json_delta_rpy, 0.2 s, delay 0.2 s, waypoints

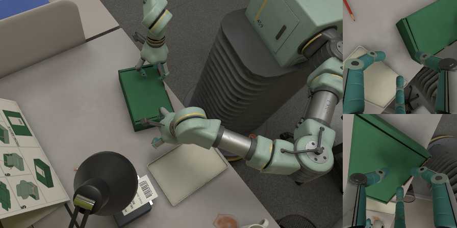R 507 -51 852, 2 13 -99, -100 8 -1, 47, tips 0 -31 147, 27 16 147, -28 16 147. L 562 183 877, 4 -37 -93, -1 -93 37, 67, tips 0 42 147, 35 -20 147, -36 -21 147. Base. Camera 763 448 1660, -28 -36 -89, -91 39 13

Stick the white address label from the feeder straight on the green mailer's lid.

{"right": {"position": {"x": 44.3, "y": -37.9, "z": 8.4}, "rotation": {"roll": 6.7, "pitch": 1.7, "yaw": 0.7}, "grip": 0.19, "thumb": {"thumb_x": 0.0, "thumb_y": 10.5, "thumb_z": -2.9}, "index": {"index_x": -12.1, "index_y": -6.7, "index_z": -3.7}, "middle": {"middle_x": 11.1, "middle_y": -6.3, "middle_z": -3.7}}, "left": {"position": {"x": 33.5, "y": 53.5, "z": 13.0}, "rotation": {"roll": 5.9, "pitch": -10.9, "yaw": 15.9}, "grip": 0.33, "thumb": {"thumb_x": 0.0, "thumb_y": -11.7, "thumb_z": -0.1}, "index": {"index_x": -11.4, "index_y": 6.4, "index_z": -1.5}, "middle": {"middle_x": 11.4, "middle_y": 6.4, "middle_z": -1.5}}, "base": {"forward": 0.1, "left": 0.1, "turn_left": 0.0}}
